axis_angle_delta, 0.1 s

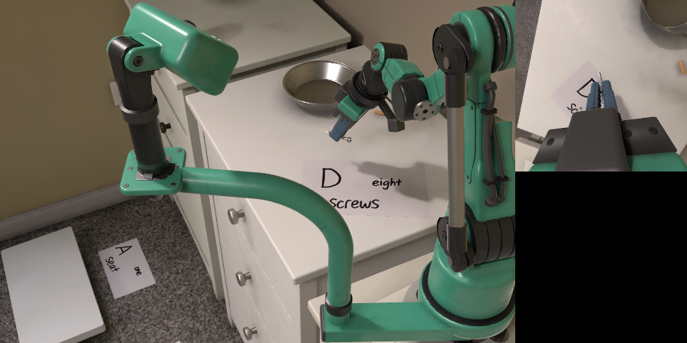R 337 124 73, 25 34 -91, 81 -59 0, 5. Camera -456 204 709, 74 5 -67, 2 -100 -6

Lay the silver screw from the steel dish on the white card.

position: -3.1 -0.3 -2.6; rotation: 0.05 0.05 1.00 7.0; gripper: 0.0
